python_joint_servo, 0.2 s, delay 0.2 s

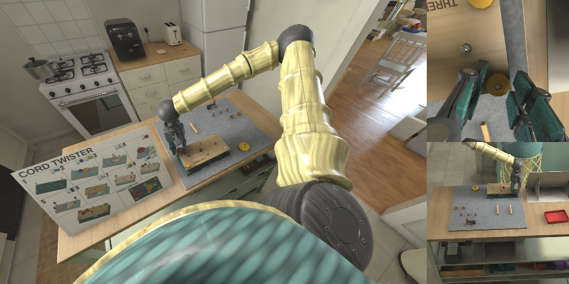R joints 111 49 55 125 -89 -67 -77, 592 -186 988, 0 0 -100, 53 85 0, 36. Torso joints 749. Base. Head -36 50. Camera 113 -46 1593, 52 -38 -76, -59 -81 0
arm.servo_j([1.938, 0.852, 0.960, 2.179, -1.553, -1.169, -1.337])
arm.gripper.move(0.036)
torso.move(0.749)
base.move(0.000, 0.000, 0.000)
head.move(-0.629, 0.868)

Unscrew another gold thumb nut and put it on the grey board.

arm.servo_j([1.936, 0.851, 0.959, 2.178, -1.554, -1.165, -0.522])
